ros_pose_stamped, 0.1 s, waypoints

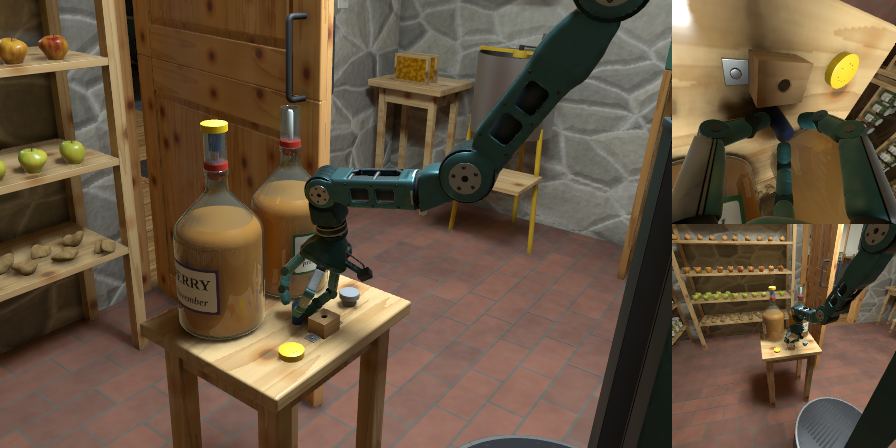R 535 -46 38, 39 31 -87, 67 56 50, 38, tips 0 -28 152, 24 14 152, -24 14 152. Base. Camera 298 989 656, 15 -91 -39, -98 -17 3
pose: {position: {x: 0.5345, y: -0.0460, z: 0.0375}, orientation: {x: 0.411, y: 0.875, z: 0.231, w: 0.112}}
gripper: {position: 0.0384}
thumb: {thumb_x: 0.0000, thumb_y: -0.0279, thumb_z: 0.1521}
index: {index_x: 0.0237, index_y: 0.0137, index_z: 0.1519}
middle: {middle_x: -0.0236, middle_y: 0.0136, middle_z: 0.1518}
base: {forward: 0.0000, left: 0.0000, turn_left: 0.000}

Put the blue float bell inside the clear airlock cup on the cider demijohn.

pose: {position: {x: 0.5345, y: -0.0460, z: 0.0364}, orientation: {x: 0.414, y: 0.874, z: 0.230, w: 0.109}}
gripper: {position: 0.0411}
thumb: {thumb_x: 0.0000, thumb_y: -0.0287, thumb_z: 0.1523}
index: {index_x: 0.0248, index_y: 0.0144, index_z: 0.1523}
middle: {middle_x: -0.0250, middle_y: 0.0147, middle_z: 0.1523}
base: {forward: 0.0006, left: 0.0000, turn_left: 0.000}
